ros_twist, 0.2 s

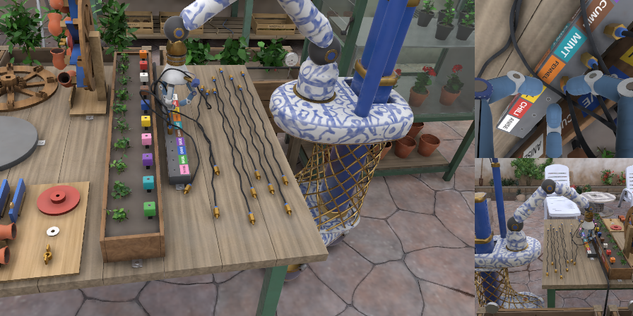R 580 83 79, 3 7 -100, 99 11 4, 29, tips 0 -22 133, 21 12 133, -19 11 133. Base. Camera 677 1229 805, -21 -75 -63, -97 20 9

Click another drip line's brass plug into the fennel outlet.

twist: {linear: {x: -0.105, y: -0.019, z: 0.103}, angular: {x: 0.02, y: 0.01, z: 0.02}}
gripper: {position: 0.027}
thumb: {thumb_x: 0.000, thumb_y: 0.000, thumb_z: 0.000}
index: {index_x: -0.006, index_y: -0.002, index_z: -0.004}
middle: {middle_x: 0.000, middle_y: 0.000, middle_z: 0.000}
cmd_vel: {linear: {x: 0.000, y: 0.000}, angular: {z: 0.00}}
